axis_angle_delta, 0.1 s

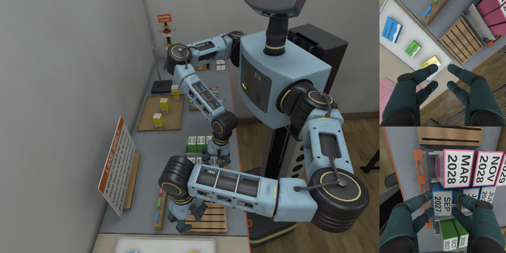R 312 78 908, 17 -8 -98, 91 -36 19, 31, tips 19 -24 130, 19 23 131, -19 23 130, -19 -23 131. L 479 308 1017, 0 0 -100, -92 -40 0, 17, tips 19 16 131, 19 -16 131, -19 -17 131, -19 16 131. Base. Camera 490 596 1656, -14 -70 -70, -95 30 -12

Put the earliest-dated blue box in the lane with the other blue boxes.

right position: 0.0 0.0 0.0; gripper: 3.1; thumb: 0.0 -0.2 0.0; index: 0.0 0.1 0.0; middle: 0.0 0.1 0.1; ring: 0.0 -0.2 0.0
left position: 0.0 0.0 0.0; rotation: 1.00 0.09 -0.01 0.1; gripper: 1.7; thumb: 0.0 0.0 0.0; index: 0.0 0.0 0.0; middle: 0.0 0.1 0.0; ring: 0.0 -0.1 0.0
base: 0.0 0.0 0.0
